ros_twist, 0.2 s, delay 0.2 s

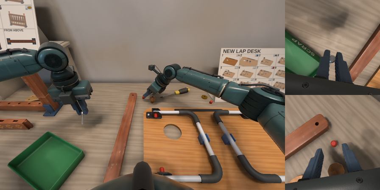R 613 -28 53, 29 50 -82, 87 -50 0, 39. L 398 227 141, 0 -1 -100, 12 -99 1, 12. Base. Head 0 40. Camera 114 0 458, 77 0 -64, 0 -100 0

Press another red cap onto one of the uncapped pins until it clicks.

right_twist: {linear: {x: 0.027, y: 0.038, z: -0.060}, angular: {x: -0.01, y: 0.01, z: 0.01}}
right_gripper: {position: 0.039}
left_twist: {linear: {x: 0.000, y: 0.000, z: 0.000}, angular: {x: 0.00, y: 0.00, z: 0.00}}
left_gripper: {position: 0.000}
cmd_vel: {linear: {x: 0.000, y: 0.000}, angular: {z: 0.00}}
head: {pan: 0.00, tilt: 0.00}
